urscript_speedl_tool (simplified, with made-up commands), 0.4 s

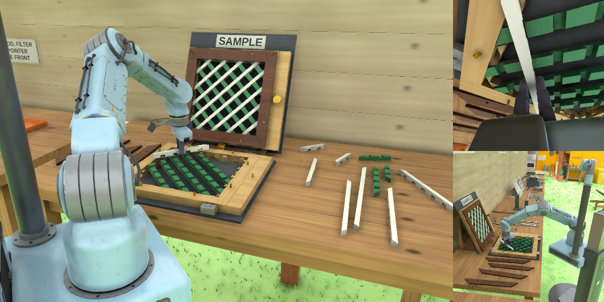R -161 466 1183, 0 100 1, 43 1 -90, 11. Base. Camera 524, 0 37 93, 100 0 0

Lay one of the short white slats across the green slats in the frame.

speedl(in_tool([-0.004, -0.002, 0.013, 0.01, -0.01, 0.00]), a=5)
rq_move(254)
set_base([0.000, 0.000, 0.000])
